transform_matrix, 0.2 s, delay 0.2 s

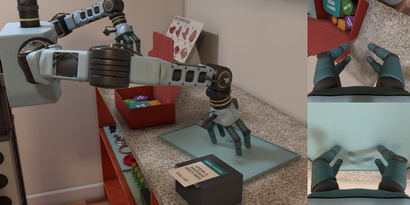R 583 -372 908, 28 10 -95, -33 94 0, 83, tips 19 -49 131, 19 50 131, -19 50 131, -19 -50 131. L 422 219 1065, 20 -43 -88, -37 80 -47, 40, tips 19 28 131, 19 -28 131, -19 -28 131, -19 28 131. Base. Camera 106 -1283 1389, 25 91 -33, 96 -27 -3
right matrix: -0.900 -0.331 0.284 0.583 -0.316 0.943 0.099 -0.372 -0.301 -0.001 -0.954 0.908; gripper: 0.083; thumb: 0.019 -0.049 0.131; index: 0.019 0.050 0.131; middle: -0.019 0.050 0.131; ring: -0.019 -0.050 0.131
left matrix: -0.908 -0.367 0.201 0.422 -0.419 0.802 -0.427 0.219 -0.004 -0.472 -0.882 1.065; gripper: 0.040; thumb: 0.019 0.028 0.131; index: 0.019 -0.028 0.131; middle: -0.019 -0.028 0.131; ring: -0.019 0.028 0.131
base: 0.000 0.000 0.000

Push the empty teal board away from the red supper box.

right matrix: -0.895 -0.342 0.285 0.629 -0.326 0.940 0.105 -0.419 -0.304 0.001 -0.953 0.903; gripper: 0.082; thumb: 0.019 -0.051 0.131; index: 0.019 0.047 0.131; middle: -0.019 0.051 0.131; ring: -0.019 -0.051 0.131
left matrix: -0.908 -0.368 0.199 0.423 -0.418 0.802 -0.428 0.218 -0.002 -0.472 -0.882 1.065; thumb: 0.019 0.029 0.131; ring: -0.019 0.029 0.131
